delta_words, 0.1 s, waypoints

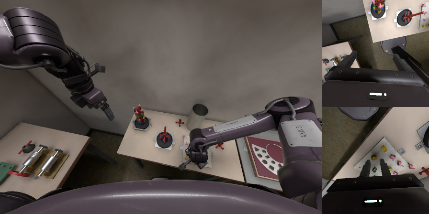R 198 693 159, 18 97 15, -61 -1 79, 29. L -246 352 259, 0 100 0, 87 0 -48, 110. Base. Camera 756, 0 78 62, 100 0 0

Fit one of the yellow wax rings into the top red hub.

R right 4 down 5 near 2 tipaway 1 ccw 1 tipright 1 L right 0 B499500500
